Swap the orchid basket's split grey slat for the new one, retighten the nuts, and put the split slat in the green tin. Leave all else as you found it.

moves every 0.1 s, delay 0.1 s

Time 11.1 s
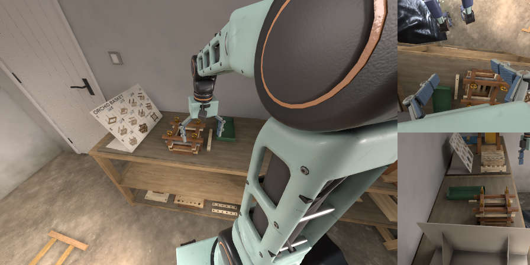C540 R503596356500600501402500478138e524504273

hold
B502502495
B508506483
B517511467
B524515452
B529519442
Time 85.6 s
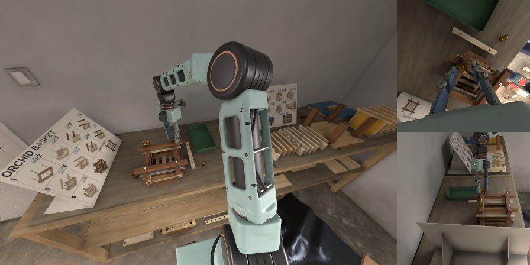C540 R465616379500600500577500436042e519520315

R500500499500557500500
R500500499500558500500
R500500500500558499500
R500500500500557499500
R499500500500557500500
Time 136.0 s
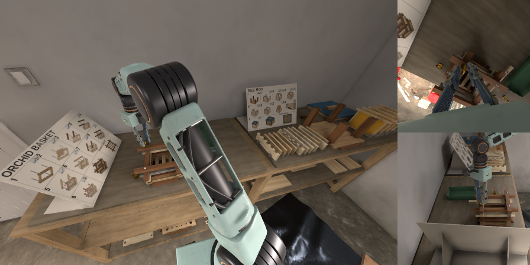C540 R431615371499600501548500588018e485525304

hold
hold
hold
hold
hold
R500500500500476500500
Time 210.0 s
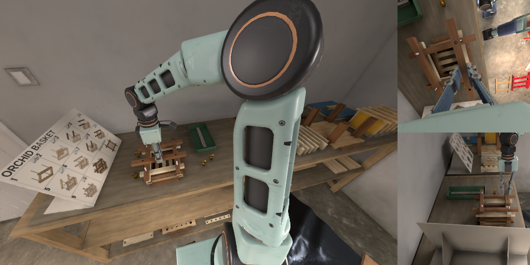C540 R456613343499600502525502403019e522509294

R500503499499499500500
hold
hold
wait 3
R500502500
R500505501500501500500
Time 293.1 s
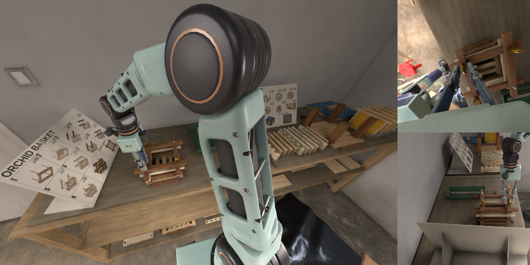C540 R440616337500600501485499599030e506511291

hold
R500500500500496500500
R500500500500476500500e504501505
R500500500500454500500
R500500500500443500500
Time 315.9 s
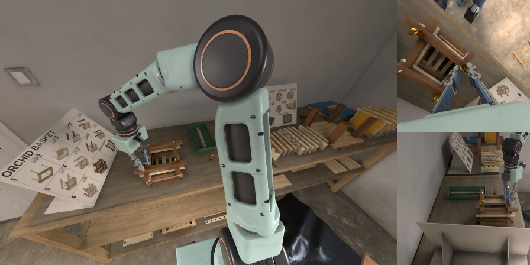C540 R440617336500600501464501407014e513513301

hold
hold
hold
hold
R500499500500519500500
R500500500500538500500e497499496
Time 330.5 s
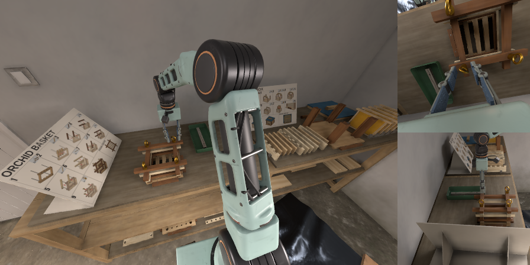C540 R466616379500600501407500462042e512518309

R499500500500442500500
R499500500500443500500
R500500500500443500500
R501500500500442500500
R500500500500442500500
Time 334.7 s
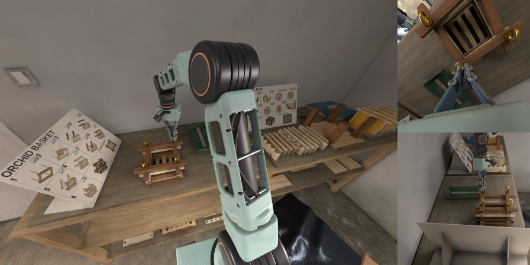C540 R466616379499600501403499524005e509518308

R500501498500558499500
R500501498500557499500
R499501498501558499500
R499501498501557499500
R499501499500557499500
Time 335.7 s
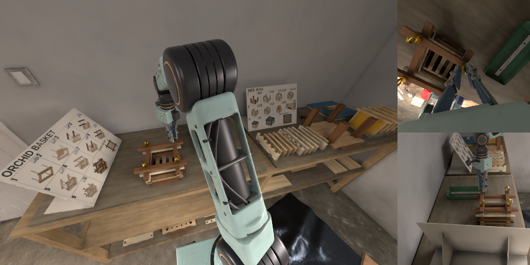C540 R465616379500600501549499587023e500518304

R500500500
R500500500500496500500
R500500500500475500500
R500500500500453500500
R500500500499444499500
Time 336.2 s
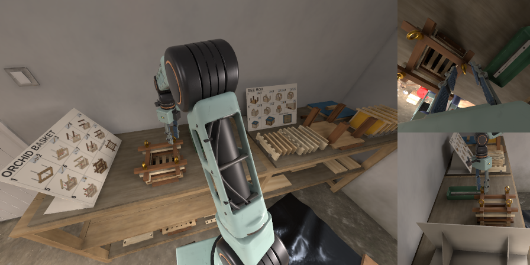C540 R466616379500600501535499594042e501518304

R500500500499442499500
R500501500500442500500e513500507
R500500500500443501500
R500500500499443500500
R499500500499442500500
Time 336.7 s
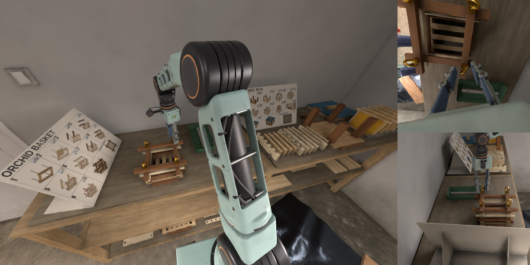C540 R466616379500600501433499574042e507517307

R500500501500443500500
R501500501500442500500
R500500500499442500500
R499500500499442500500
R499500500500441500500
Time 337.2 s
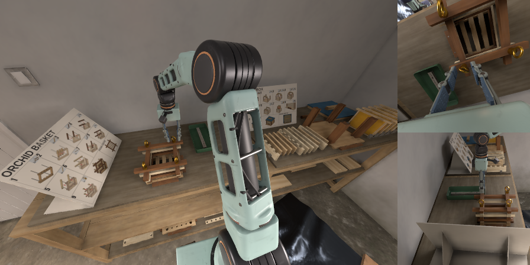C540 R466616379500600501404500473042e512518310

R500500500500443500500
R500500500500443500500
R500500500500442500500
R500500500500442500500
R500501500499442500500
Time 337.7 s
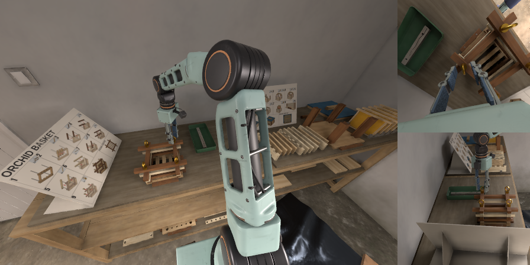C540 R465616379500600501481501402042e517519313

R500501500499443500500
R500500500500442500500
R500499500500443500500e514506509
R500500500500443500500
R500500501500442500500
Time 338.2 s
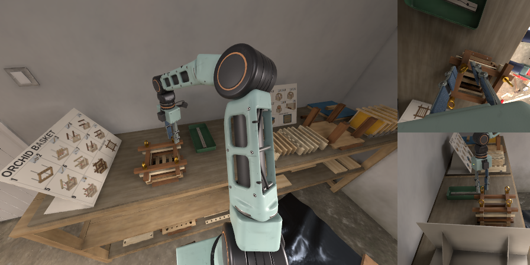C540 R465616379500600500580500439042e523522318

R499500500500442500500
R499500500500443500500
R500501500500446500460
R500500500500466500460
R500500500500490500460
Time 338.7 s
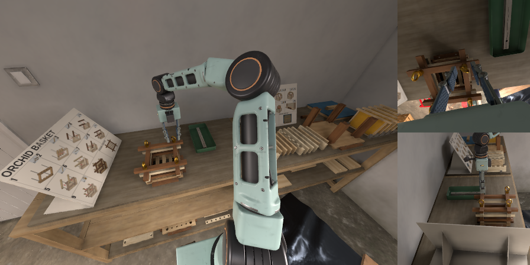C540 R465616379500600501590499543042e530526323

R500500499500499500465
hold
hold
hold
hold
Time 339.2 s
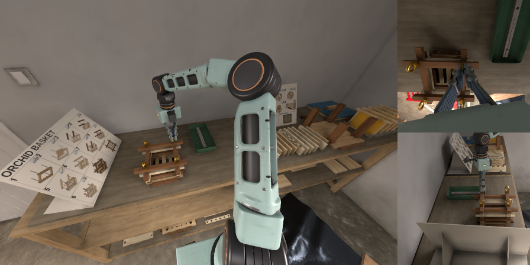C540 R466616379500600501586499551005e530526323

hold
hold
R499500500499525500500
R499500500500549500500
R499500500500556500500
R500500500500557500500
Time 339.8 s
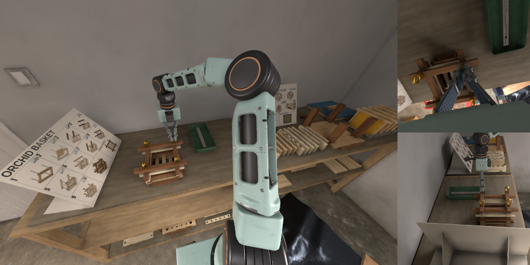C540 R465616379500600501599500516005e528525321

R500500500500558500500
R500500500500559500500
R500500500500558500500e491496494
R500500500500557500500
R500500500500558500500
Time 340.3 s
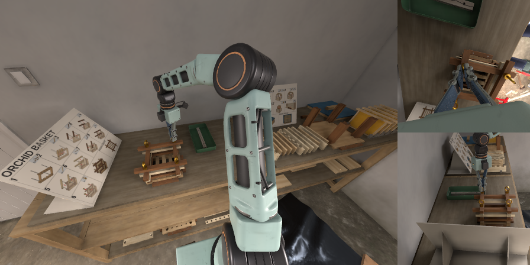C540 R465616379500600501559501419005e522521316

R500500500500557500500
R501500500500558500500
R501500500500559500500
R501500499500558500500
R500500499500557500500
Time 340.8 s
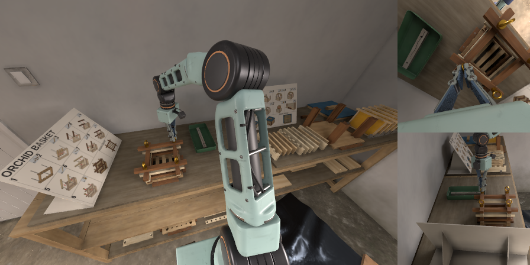C540 R465616379500600501454500411005e515519312

R500500500500558500500
R500500499500558500500
R500500499501558500500
R500500499501557500500
R500500500500557500500
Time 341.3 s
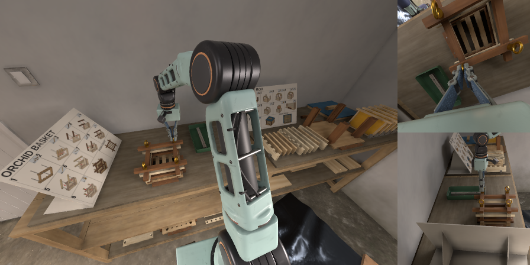C540 R465616379500600501400500502005e510518309

R500500500500558500500
R500500499501558499500
R500500500501558499500e493500496
R500500500501558500500
R500500500501558500500
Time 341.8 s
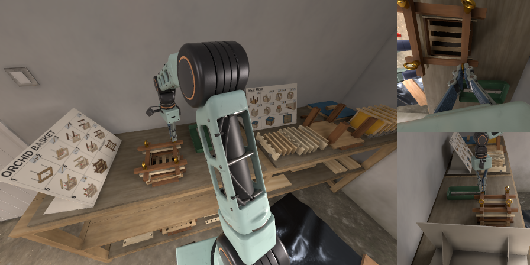C540 R466616379500600501456499590005e505518306

R500500500500558500500
R500500500500554500536
R500500500501533499500
R500500500501511499500
R500501500500502500500
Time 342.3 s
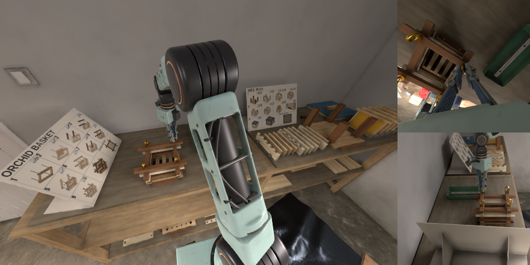C540 R465616379500600501548499588017e500518304

hold
R500500500
R500500500500495500500
R500500500500475500500
R500500500500454500500
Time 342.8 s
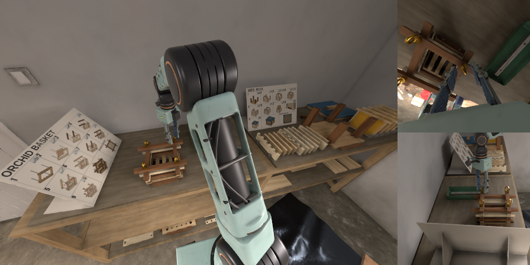C540 R465616379500600501547499588042e500518304

R500500500499444500500
R500500500499442500500
R500500500500442500500
R500500500500442500500
R500500500500442500500
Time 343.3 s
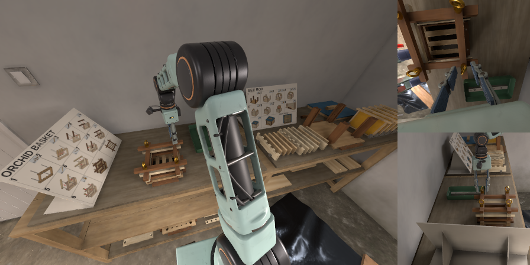C540 R465616379500600501450499587042e505518306

R500500500499442500500
R500500500499443500500
R500500500500442500500
R500500500500442500500
R500500500500442500500
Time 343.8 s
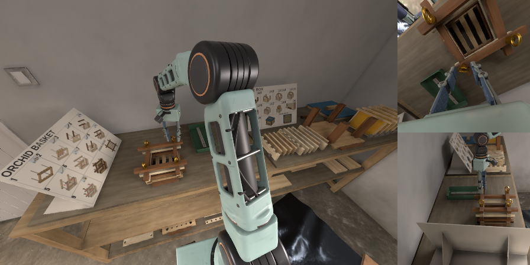C540 R465616379500600501400500495042e510518309

R500501500500442500500
R500500500500443500500e512503509
R500500500499442500500
R500500501500443500500
R499500500500442500500
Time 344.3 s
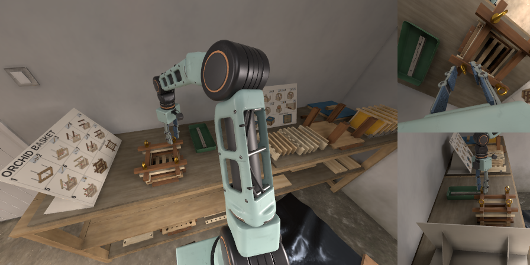C540 R465616379500600501460500408042e516519313

R500500499500442500500
R500500500500443500500
R500500500500443500500
R500500500500443500500
R500500500500443500500
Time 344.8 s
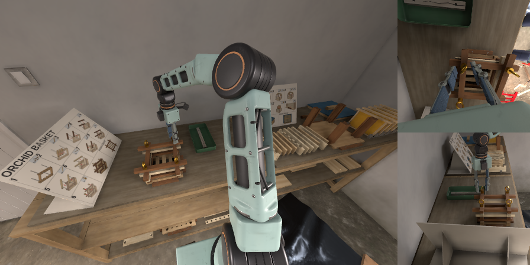C540 R465616379500600501565501424042e522521317

R500500500500442500500
R500500500500442500500
R500500500500443500500e514510512
R500500500500446500460
R500500501500467500460
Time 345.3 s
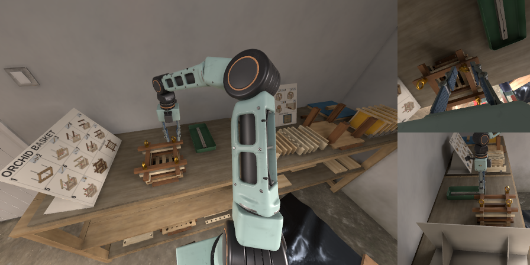C540 R465616379500600501597500523042e529525322

R500500500500489500460
hold
hold
hold
hold
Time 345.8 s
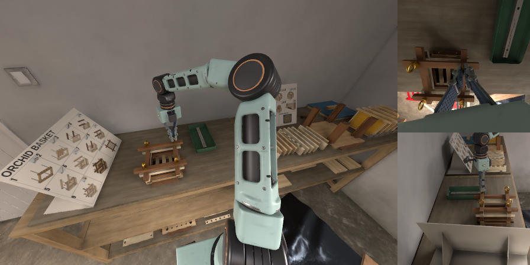C540 R466616379500600501586500551006e531527323

hold
hold
hold
R499500499500525500500
R499500499500549500500
R499500499500557500500
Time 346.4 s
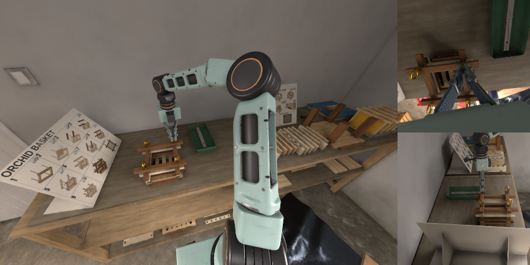C540 R465616379500600501596500527005e530526322

R499500499500559500500
R499500499500559500500
R499500499500557500500
R499500499500558500500
R499500500500558500500
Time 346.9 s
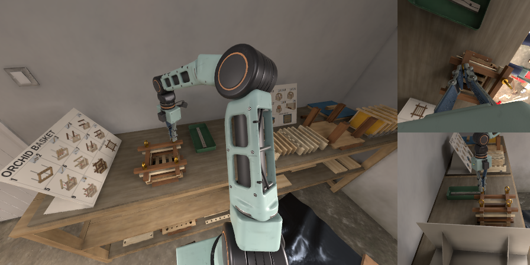C540 R465616379500600501567501426005e523522317

R499501500500557500500
R499501500500559500500
R499501500500559500500
R499501500500557500500
R499501500500558500500e492498495
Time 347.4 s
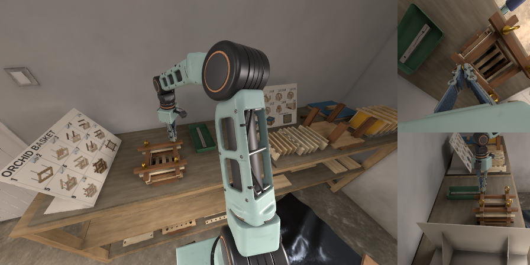C540 R465616379500600501464500407005e516519313

R500501500500558500500
R500501500500558500500
R500501500501558500500
R500501500501557500500
R500501500501558500500
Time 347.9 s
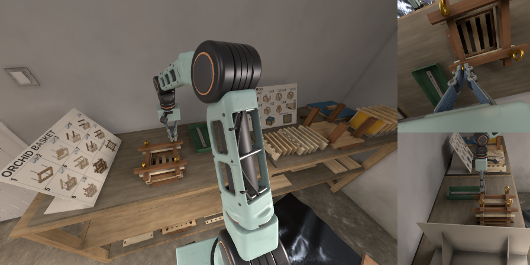C540 R465616379500600501400500491005e511518310

R500501500501558500500
R500501500501558500500
R500501500501558499500
R500501500500557499500
R501501500501557499500
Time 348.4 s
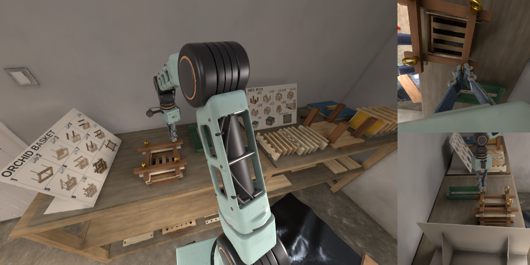C540 R465616379500600500447499585005e505518307

R501501500501558499500
R501501500501558499500e493500497
R501501500500554499536
R501500500500534500500
R500500500
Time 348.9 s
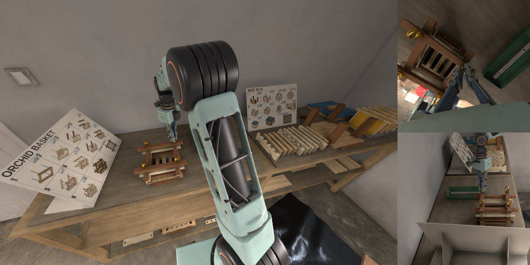C540 R466617379500600500546500589012e501518304

hold
hold
hold
R500500500500496499500
R500500500500476499500
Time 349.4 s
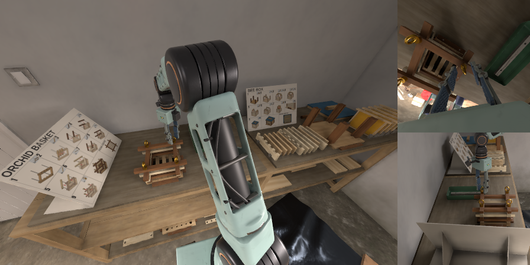C540 R465617379500600501548500587042e501518304

R500500500500454500500
R500500500500445500500
R500500500499444500500
R500500500499443500500
R500500500500443500500
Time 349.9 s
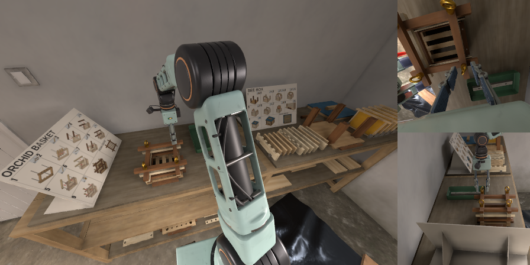C540 R465617379500600501462499593042e504518306

R500500500500442500500
R500500500499443500500
R500500500499444500500
R500500500500444500500
R500500500500443500500
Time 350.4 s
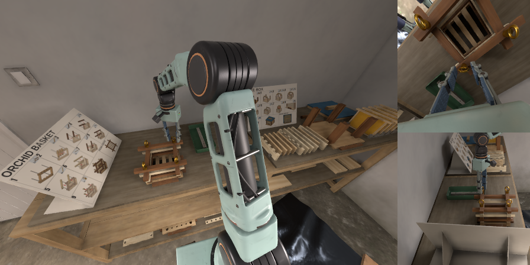C540 R465617379500600501400500509042e509518308

R500501500499446500460
R500501500499467500460
R500500500500489500460
hold
hold
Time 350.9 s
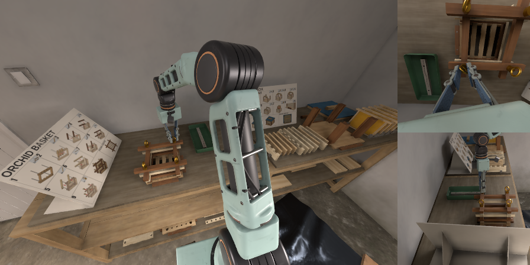C540 R466617379500600501414500449015e512518310

hold
hold
hold
hold
hold
R500500500500517500500
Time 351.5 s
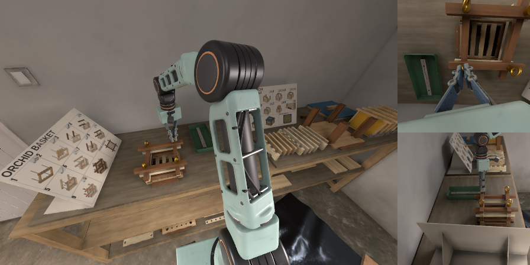C540 R466617379500600501414500449005e512518310

R500500500500535500500
R500500500500541500500
R500500500500541500500
R500499500500541500500
R500499500500538500500
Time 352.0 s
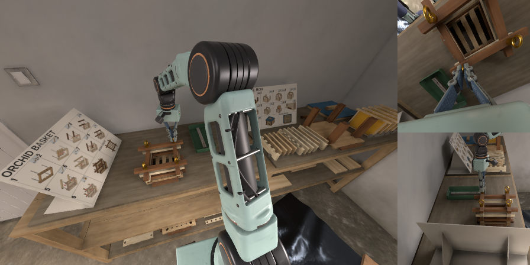C540 R465617379500600501401500511005e509518309

R500499500500525500500
hold
hold
hold
R500499500500502500524
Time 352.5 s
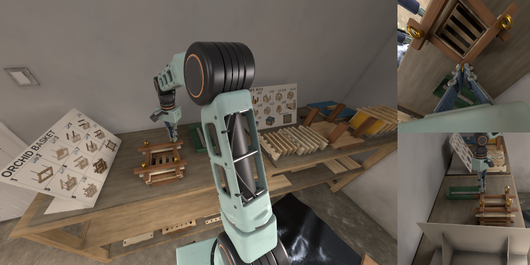C540 R465617379500600500407500538005e508518308

hold
hold
hold
hold
hold
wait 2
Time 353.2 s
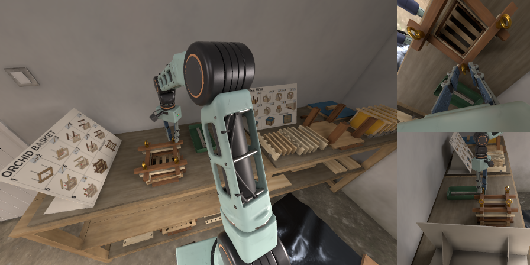C540 R465617379500600500408499539030e508518308

hold
R500492500
R500483500500500500540
R500476500501499500540
R501473499500496500540
R504466495500489500540
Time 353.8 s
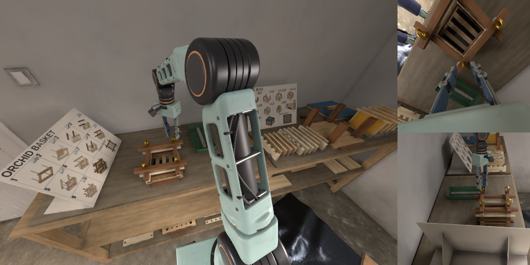C540 R466609379500600501407499538046e508517306

R508460489500480500540
R514459478500468500540
R521464471499460500540
R523477468499457499540
R520491471499461499529
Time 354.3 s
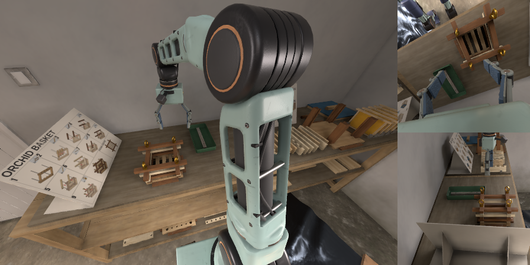C540 R473589369499600501401499484116e516510294

R514501480499469499500
R508505489499480500500
R503505496499490500500
hold
hold
